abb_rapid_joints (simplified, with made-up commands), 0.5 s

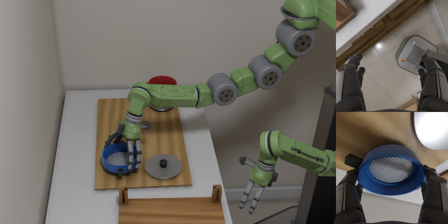R joints 15 38 23 40 159 97 37, 728 -331 57, 36 5 -93, -15 99 0, 126, tips 19 -74 146, 18 72 147, -18 73 146, -18 -75 145. L joints -22 -20 43 96 122 155 166, 389 42 21, 0 -14 -99, -89 -45 6, 126, tips 18 74 147, 18 -74 147, -18 -74 147, -18 74 147. Torso joints 648. Base. Camera 1324 982 1256, -42 -70 -57, -86 50 2
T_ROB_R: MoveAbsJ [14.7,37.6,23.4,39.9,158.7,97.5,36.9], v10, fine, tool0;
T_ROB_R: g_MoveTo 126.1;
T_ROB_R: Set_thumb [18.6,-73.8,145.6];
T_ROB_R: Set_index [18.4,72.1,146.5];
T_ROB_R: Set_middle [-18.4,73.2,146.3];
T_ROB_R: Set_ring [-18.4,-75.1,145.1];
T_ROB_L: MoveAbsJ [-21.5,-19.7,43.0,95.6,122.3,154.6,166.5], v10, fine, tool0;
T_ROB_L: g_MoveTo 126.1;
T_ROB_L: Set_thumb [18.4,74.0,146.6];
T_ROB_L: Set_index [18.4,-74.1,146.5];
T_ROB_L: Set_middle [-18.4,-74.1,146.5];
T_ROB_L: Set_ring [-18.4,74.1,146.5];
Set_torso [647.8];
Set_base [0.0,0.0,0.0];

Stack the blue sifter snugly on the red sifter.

T_ROB_R: MoveAbsJ [22.0,20.8,41.0,52.0,149.4,115.7,30.8], v300, fine, tool0;
T_ROB_R: g_MoveTo 115.4;
T_ROB_R: Set_thumb [18.4,-62.7,149.4];
T_ROB_R: Set_index [18.4,53.6,152.1];
T_ROB_R: Set_middle [-18.4,52.7,152.3];
T_ROB_R: Set_ring [-18.4,-53.4,151.1];
T_ROB_L: MoveAbsJ [-21.5,-18.8,41.0,96.6,122.3,154.6,166.4], v20, fine, tool0;
Set_torso [650.5];
Set_base [0.1,0.1,0.0];
